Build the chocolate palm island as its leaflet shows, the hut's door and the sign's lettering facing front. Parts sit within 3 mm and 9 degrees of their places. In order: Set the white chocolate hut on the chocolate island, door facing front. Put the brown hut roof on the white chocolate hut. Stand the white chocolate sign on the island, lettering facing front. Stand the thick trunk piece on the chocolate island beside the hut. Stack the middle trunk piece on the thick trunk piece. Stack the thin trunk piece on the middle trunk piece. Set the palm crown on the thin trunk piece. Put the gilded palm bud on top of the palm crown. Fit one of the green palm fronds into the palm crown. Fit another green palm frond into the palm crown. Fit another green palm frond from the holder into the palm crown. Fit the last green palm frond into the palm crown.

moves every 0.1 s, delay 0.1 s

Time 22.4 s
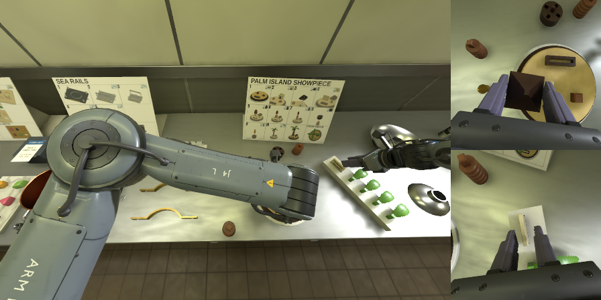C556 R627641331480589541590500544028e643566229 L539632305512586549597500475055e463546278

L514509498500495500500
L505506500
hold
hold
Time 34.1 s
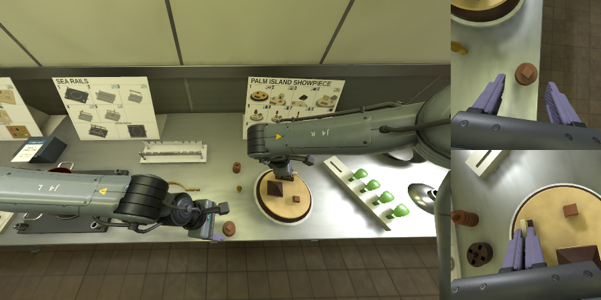C556 R562638316554584503485514402007e569532280 L496640269549587497493500400064e391555270

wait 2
R500501500
R500504501
R500505501501501499500
R500505500
R500505499500500500500
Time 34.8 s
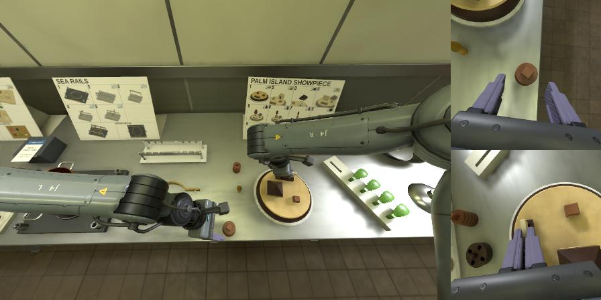C556 R562639316555584504485514402007e569533280 L496640269549587497493500400064e391555270

R499504499
R498502499499500501500
R499503501496500503500
R500504502493500505500
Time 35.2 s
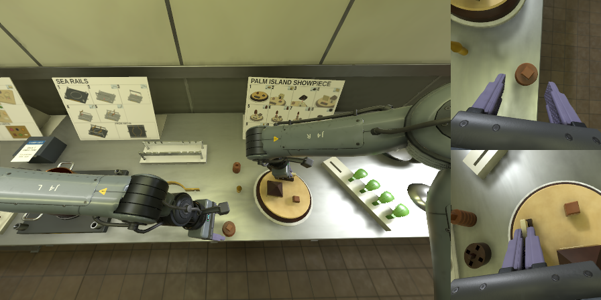C556 R562640316554584503484514402007e569534281 L496640269549587497493500400064e391555270

R502503503493500506500
R502503502494500506500
R502504502496500505500
R501505501498500503500
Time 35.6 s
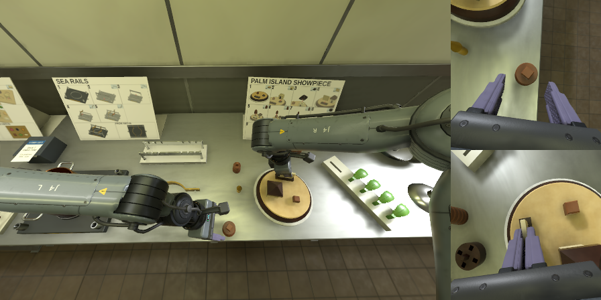C556 R562642317547588495484503401007e572536281 L496640269549587497493500400064e391555270

R501505500
R500503500
R500501500
hold
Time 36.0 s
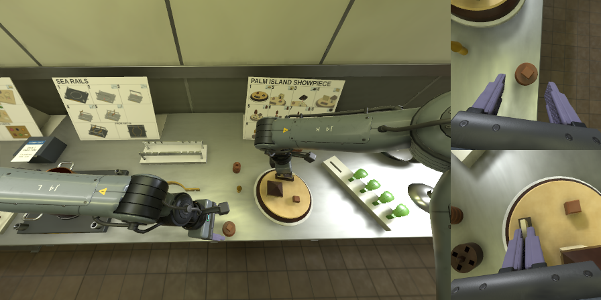C556 R563644317545589493484501401007e574537281 L496640269549587497493500400064e391555270

hold
hold
R500500500500500500512
hold
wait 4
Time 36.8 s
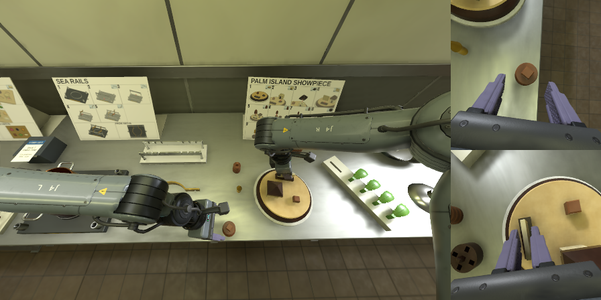C556 R563644317545589493484501401019e574537281 L496640269549587497493500400064e391555270

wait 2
R497492501
R495484501500500500539
R494480501500498500500
R494480502500496499500
R497484505500492499500
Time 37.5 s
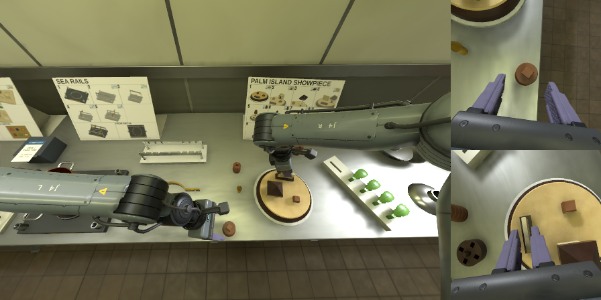C556 R561638317545589494485501401020e573534280 L496640269549587497493500400064e391555270

R501489508499487500500e499487493
R507492510499483500500
R509494512500481500500
R511497514500481500500
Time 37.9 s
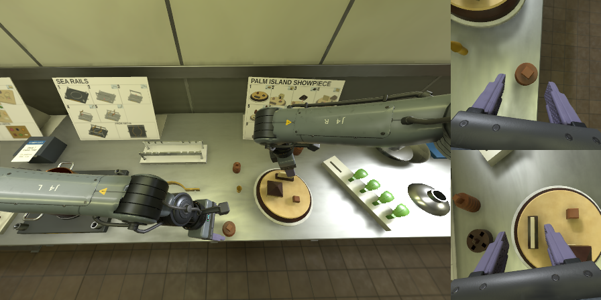C556 R561633320546589500499500400058e573529277 L496640269549587497493500400064e391555270

R512499515501482500500
R514500515501482499500
R514501516500481499500e521503496
R514501517500481500500e527508497
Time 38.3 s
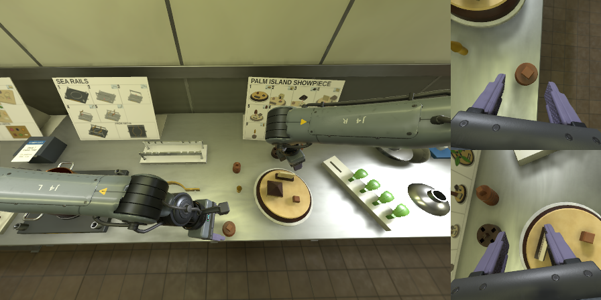C556 R567632327544588515531500405058e578526275 L496640269549587497493500400064e391555270

R516502517500482500500e531511496
R516503517501482500500e533515496
R515504517501481500500e535518495
R515503516500481500500e536520493
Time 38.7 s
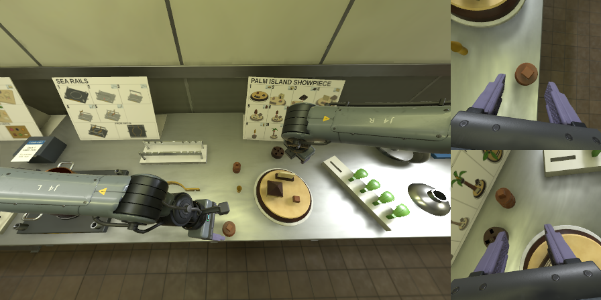C556 R573633334538588526557500418058e591531273 L496639269549587497493500400064e391555270

R515504516500481500500e534522492
R515504517501481499500e533523491
R514505516501481499500e531524490
R513506516501482500500e529525489
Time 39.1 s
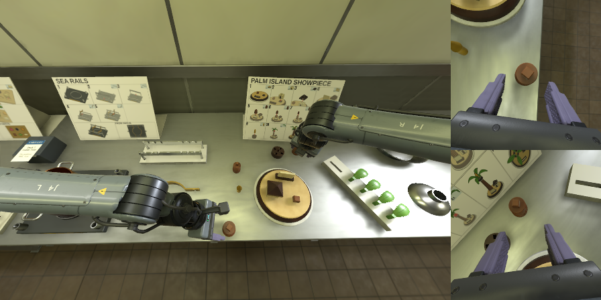C556 R580633341530588536578500437058e606539269 L496638268549587496492500400064e391554270

R512507515501482500500e526524488
R510507513501483500500e520517489
R508507511500485500500
R504506508500489500500
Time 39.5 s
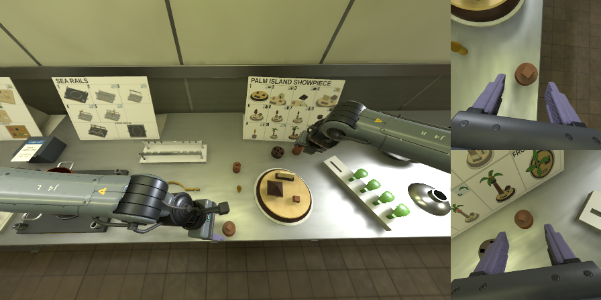C556 R585636347519588544592500460058e616549264 L496638268549587496492500400064e391554270

R502506505500493500500
hold
hold
hold
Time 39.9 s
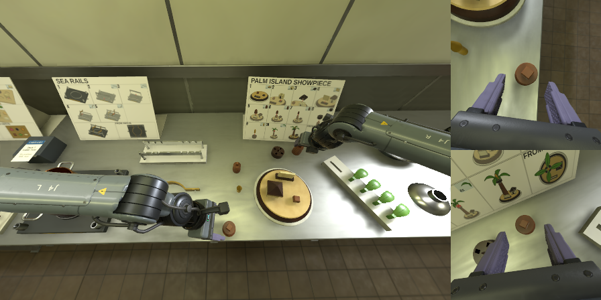C556 R587638350514588545596500471058e619551263 L496638268549587496492500400064e392554270

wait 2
L503506499
L507513499
L511519498
L512522498
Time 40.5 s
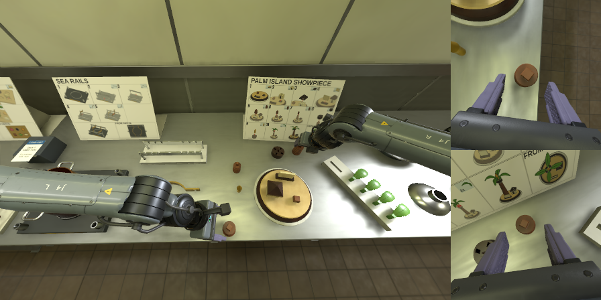C556 R587638350514588546596500471058e619551263 L498641268549587496492500400064e393556272

L511521499500499501500
L510517499
L508513500500500500500
L505510499
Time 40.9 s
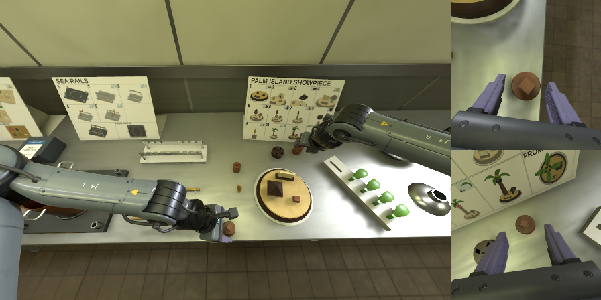C556 R587638350514588546596500471058e619551263 L503650268548588496493500400064e400562276

L502505500
hold
hold
L500500500500500500474
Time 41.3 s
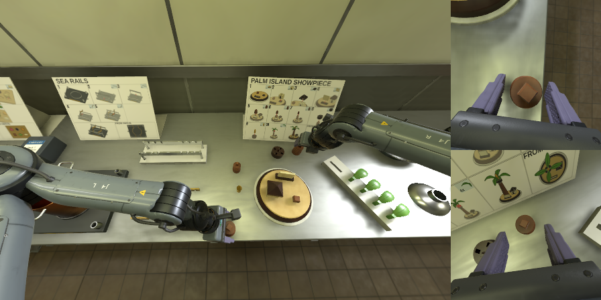C556 R587638350514588546596500471058e619551263 L504653267548588496492500400064e402564277

hold
hold
hold
hold
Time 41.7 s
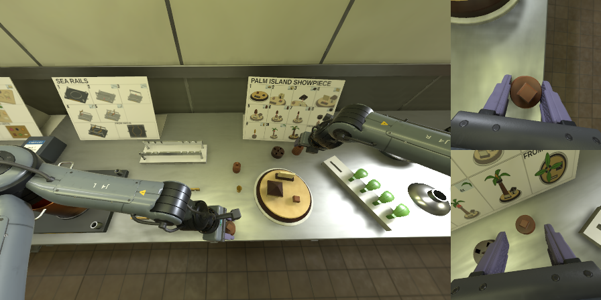C556 R587638350514588546596500471058e619551263 L504653267548588496492500400046e402564277

hold
hold
L500500500500500500504
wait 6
L500491500
L501482500500499500500e498485498
L504472500500497500500e502477498
L510465499500495500500
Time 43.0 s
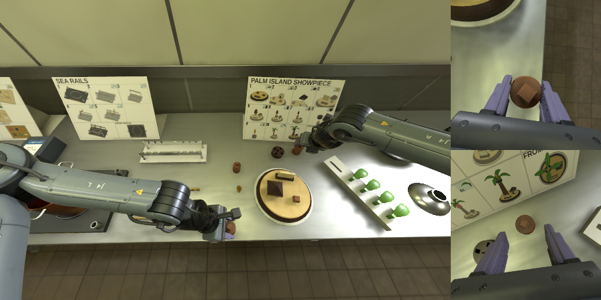C556 R587638350514588546596500471058e619551263 L504649268548588497493500400045e401561277

L523465499500494500500
L535472500500493500500
L544480506500493500500
L547486512500493500500e547488510
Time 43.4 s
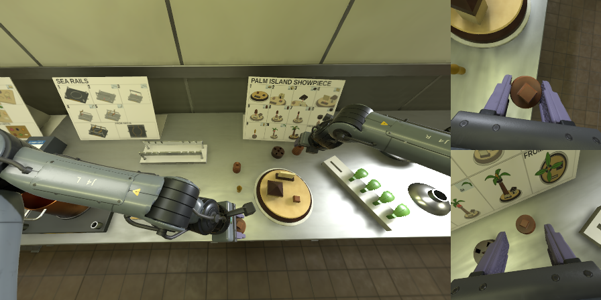C556 R587638350514588546596500471058e619551263 L514635267548588501502500400045e410551279

L546489517500494499500e545492507
L546491519500494499500e543495505
L545492522500493500500
L545493523501493500500
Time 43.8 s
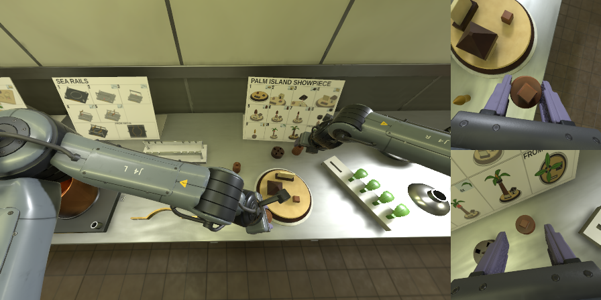C556 R586639351514588546596500471058e618552264 L534631275548588505512499401045e430548283

L544494524501494499500
L544495524501494499500
L544500524500493500500
L542506523500492500500
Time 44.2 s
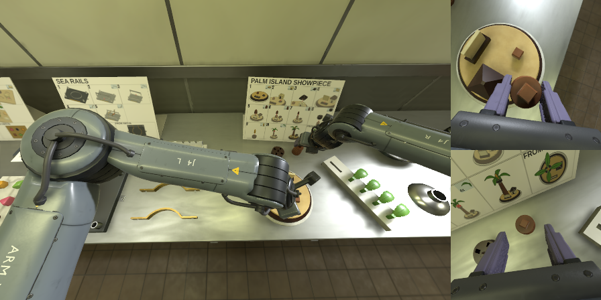C556 R586639351514588546596500471058e618552264 L551629284547588510521500402045e449549282

L534514520501493499500
L523521515501494499500
L512521509501495500500
L504516504501497500500
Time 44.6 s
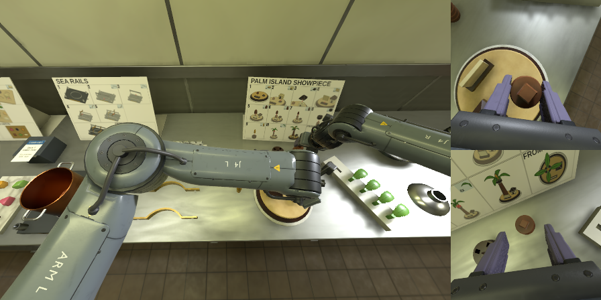C556 R586639351514588546596500471058e618552264 L568634294546588515532500405045e465554280

L500509501
hold
L500500500500500500500
hold
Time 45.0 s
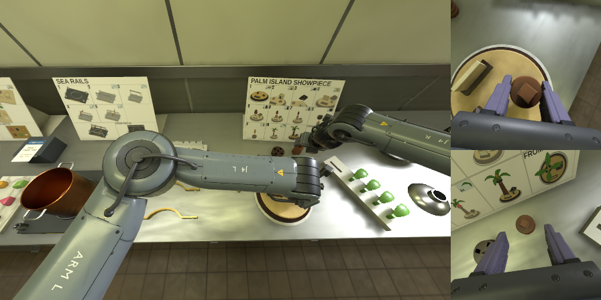C556 R586639351514588546596500471058e619552264 L570639295545587517535500406045e467557280

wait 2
L499502500500499500500
L499504500
L500505500
L500506500
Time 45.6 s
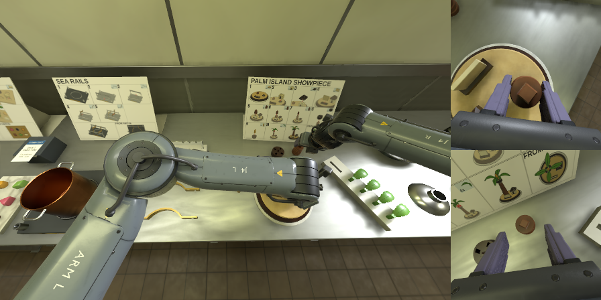C556 R586639351514588546596500471058e619552264 L570640295545587517536500407045e467557280

L500506500
L500505500
L500505500
L500505500
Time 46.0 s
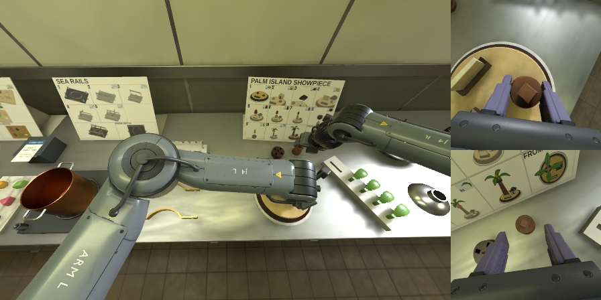C556 R586639351514588546596500471058e619552264 L570642295545587517536500407045e467559280

L500505500
L500505501
L500505501
L500503500
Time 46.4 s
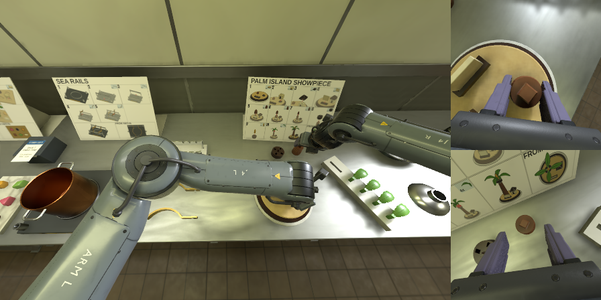C556 R586639351514588546596500471058e619552264 L570645295545587517536500407045e467560280

hold
hold
L500500500499500500510
hold
hold
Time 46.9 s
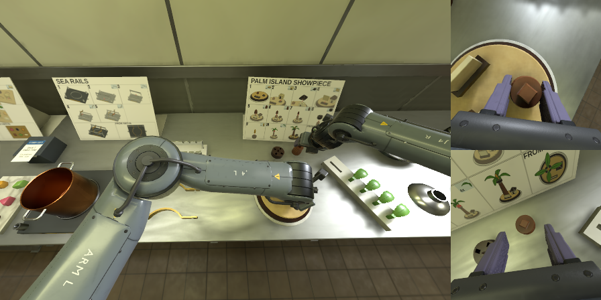C556 R586639351514588546596500471058e619552264 L570645295545588517536500407045e467561280

hold
hold
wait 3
L497493499
L495485498500500500497
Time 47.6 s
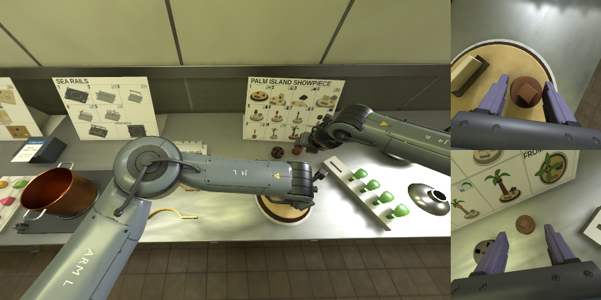C556 R586639351514588546596500471058e619552264 L570645295545588517536499407055e467561280

L493479498
L492477498500499500500
L487474501500497500500
L480472505501495499500e479479501
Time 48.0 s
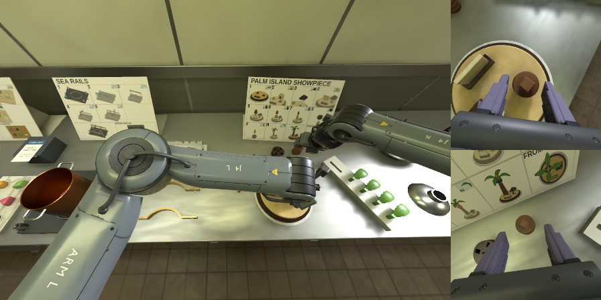C556 R586639351514588546596500471058e619552264 L567637294545587517536499407052e464556281

L469478513501494499500
L460488519500493499500
L456497522500493499500
L456503523501494499500
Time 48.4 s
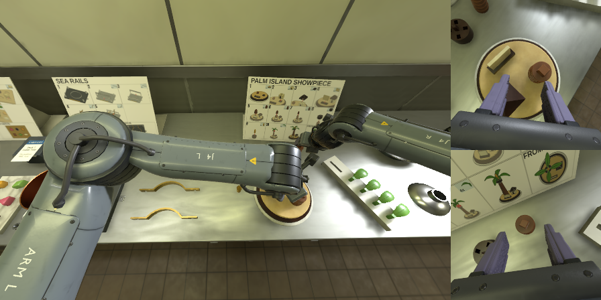C556 R587638350514588546596500471058e619551263 L554627298545586522544500410052e451548282

L456507523500495499500
L456508523500495499500
L456507524501494499500
L456508524501494500500
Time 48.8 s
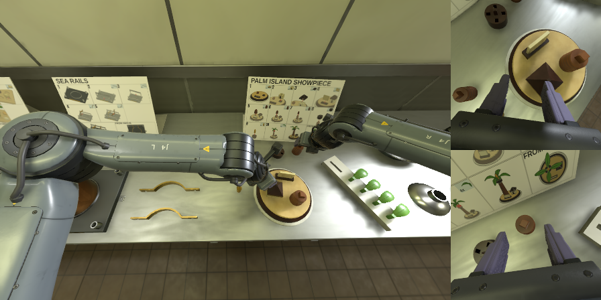C556 R587638350514588546596500471058e619551263 L535629308545585526552499414052e432550283

L456509524500494499500
L458510523500494499500e465504493
L463511522501495500500
L472511520501495499500
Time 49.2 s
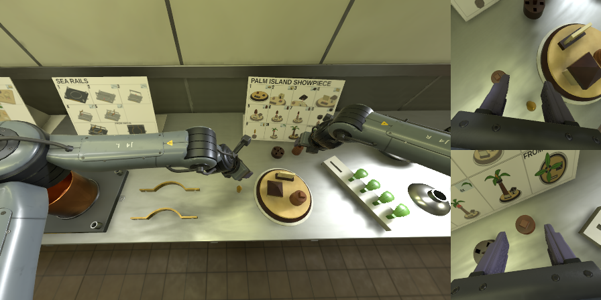C556 R587638350514588546596500471058e619551263 L515633318543585531559499420052e416553281

L483512515501496499500
L492511510501497500500
L498507505
L500502502
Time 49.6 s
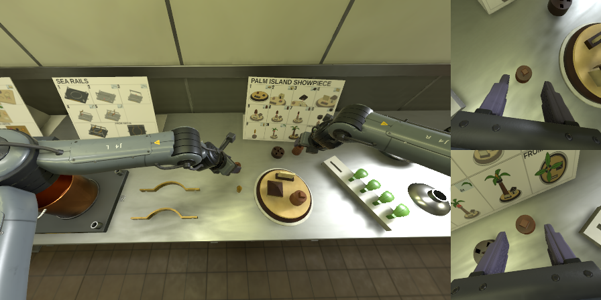C556 R586639351514588546596500471058e619552264 L506639326542584535564500424052e410557280

hold
hold
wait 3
R500507503
R501513507
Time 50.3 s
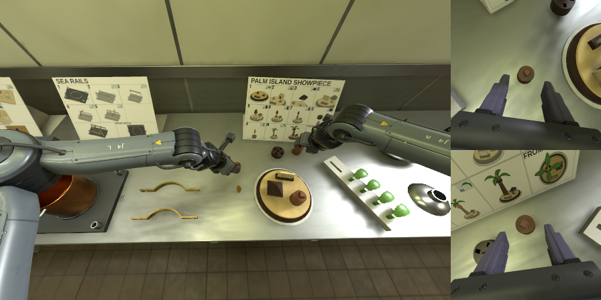C556 R586639351514588546596500471058e619552264 L506639326541584535565500424052e410557280

R502519510e498516506
R503522511e498520507
R503522510
R503517509
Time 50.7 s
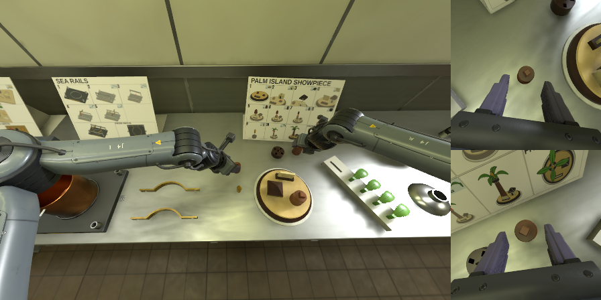C556 R588646353514588545596500471058e617556266 L507638326541584535564500423052e410556280

R502513507
R502509505
R501505503
hold
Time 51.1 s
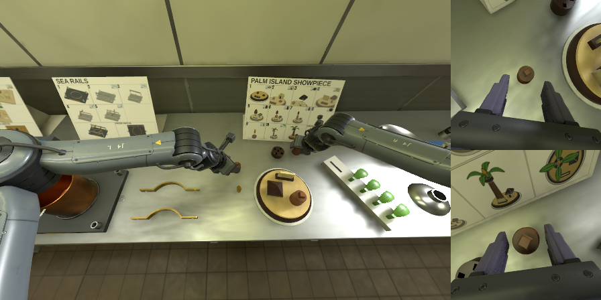C556 R588653358514588545596500471058e615561270 L506639326541584535565500424052e410557280

hold
R500500500500500500474
hold
hold
hold
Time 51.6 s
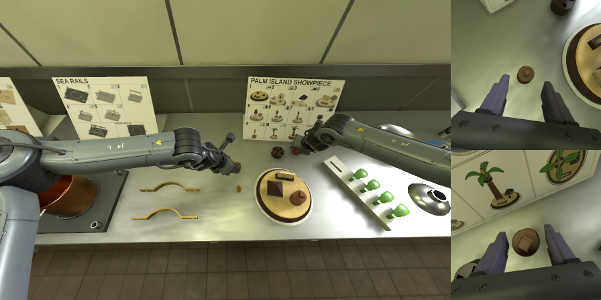C556 R588654358514588546596500471058e615561270 L506639326541584535565500424052e410557280

hold
hold
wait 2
R500492499500501500500
R499484496500503500500
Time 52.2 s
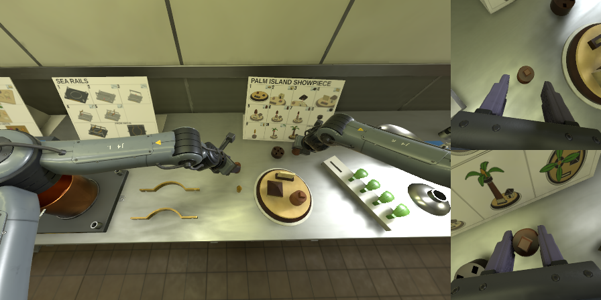C556 R588654358514588546596500471039e615561270 L506639326541584535565500424052e410557280

R497478487500507500500
R494475477500511500500
R490476467500514500500
R488478460500515500500e500485496
